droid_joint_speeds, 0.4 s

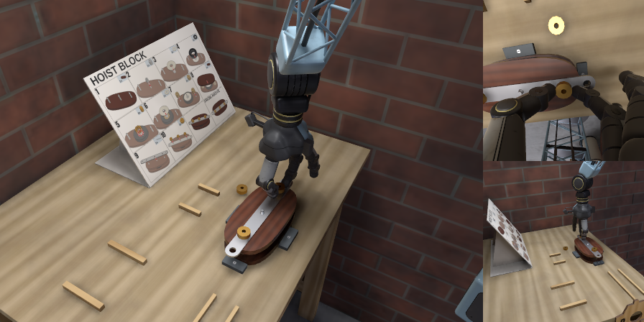R joints -45 44 -41 122 54 34 50, 591 111 76, 1 0 -100, 9 -100 0, 23, tips 0 -24 176, 30 95 176, 0 22 178, -30 95 176. Torso joints 621. Camera 160 645 688, 56 -54 -63, -68 -73 2

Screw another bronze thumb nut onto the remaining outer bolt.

[-0.24, 0.18, -0.33, -0.01, 0.30, 0.23, 1.54, 0.95, 0.000, 0.000, 0.000, 0.000, 0.000, 0.000, 0.000, 0.000, 0.000, 0.000, 0.000, 0.000, 0.000]
